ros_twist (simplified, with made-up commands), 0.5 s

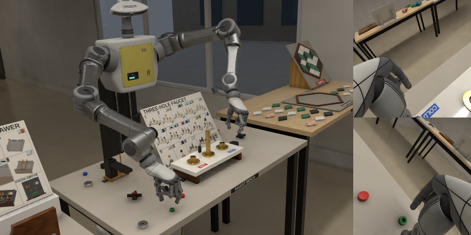R 802 -399 49, 0 0 -100, 91 41 0, 27, tips 14 21 134, 17 81 135, 7 47 80, -11 43 71. L 708 85 159, -5 -24 -97, -98 21 0, 38, tips 13 -14 127, 16 -88 128, 7 -47 80, -11 -43 71. Base. Camera 1692 -1122 717, -72 63 -30, 67 74 -6

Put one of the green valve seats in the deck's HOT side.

right_twist: {linear: {x: 0.007, y: 0.002, z: -0.012}, angular: {x: 0.00, y: 0.00, z: 0.00}}
right_gripper: {position: 0.015}
right_thumb: {thumb_x: -0.001, thumb_y: 0.011, thumb_z: -0.002}
right_index: {index_x: 0.000, index_y: -0.012, index_z: -0.002}
right_middle: {middle_x: 0.000, middle_y: 0.000, middle_z: 0.000}
right_ring: {ring_x: 0.000, ring_y: 0.000, ring_z: 0.000}
left_twist: {linear: {x: 0.000, y: 0.000, z: 0.000}, angular: {x: 0.00, y: 0.00, z: 0.00}}
left_gripper: {position: 0.037}
left_thumb: {thumb_x: 0.000, thumb_y: 0.000, thumb_z: 0.000}
left_index: {index_x: 0.000, index_y: 0.000, index_z: 0.000}
left_middle: {middle_x: 0.000, middle_y: 0.000, middle_z: 0.000}
left_ring: {ring_x: 0.000, ring_y: 0.000, ring_z: 0.000}
cmd_vel: {linear: {x: 0.000, y: 0.000}, angular: {z: 0.000}}
